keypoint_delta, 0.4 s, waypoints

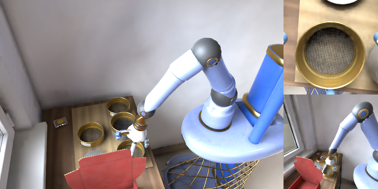R -27 931 637, -25 97 -8, 10 11 99, 142, tips 0 -82 147, 71 41 147, -71 41 147. Base. Camera 1005, 2 68 73, 100 -2 0

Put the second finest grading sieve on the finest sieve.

R491527498514507508516500500t500500500i499499500m501499500 B500500500
